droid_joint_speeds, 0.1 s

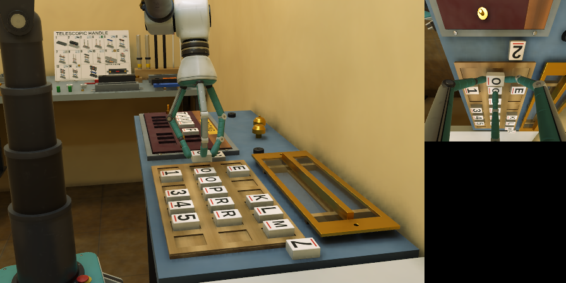R joints 50 65 -99 125 44 -84 111, 339 -365 47, -5 -31 -95, 77 -61 16, 41, tips 0 -29 199, 24 16 199, -19 11 198. Torso joints 524. Base. Camera 25 -1263 360, 34 90 -29, 94 -35 0

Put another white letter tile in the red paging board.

[0.21, -0.49, -0.06, -0.02, 0.22, -0.39, 0.33, 0.85, 0.000, 0.000, 0.000, 0.000, 0.000, 0.000, 0.000, 0.000, 0.000, -0.001, 0.000, 0.000, 0.00]
